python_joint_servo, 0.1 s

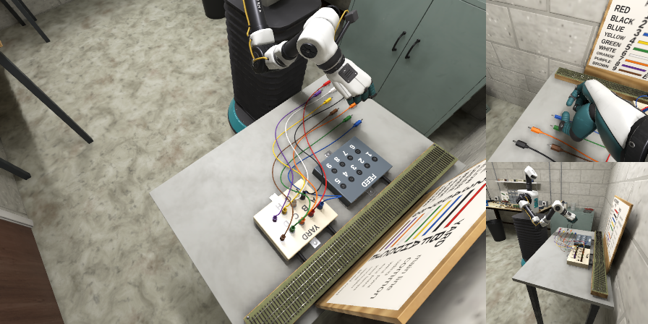R joints 47 17 103 38 -96 25, 613 -222 134, 8 47 -88, 100 -2 8, 5, tips 18 33 107, 18 62 108, 6 44 74, -10 41 66, -22 39 59. Torso joints 270. Base. Camera 829 -791 694, -40 26 -88, 62 78 -5
arm.servo_j([0.814, 0.289, 1.795, 0.662, -1.672, 0.438])
arm.gripper.move(0.005)
arm.move_thumb(0.018, 0.033, 0.107)
arm.move_index(0.018, 0.062, 0.108)
arm.move_middle(0.006, 0.044, 0.074)
arm.move_ring(-0.010, 0.041, 0.066)
arm.move_little(-0.022, 0.039, 0.059)
torso.move(0.270)
base.move(0.000, 0.000, 0.000)

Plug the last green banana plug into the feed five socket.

arm.servo_j([0.748, 0.286, 1.765, 0.654, -1.614, 0.404])
arm.move_thumb(0.018, 0.032, 0.107)
arm.move_little(-0.021, 0.039, 0.059)
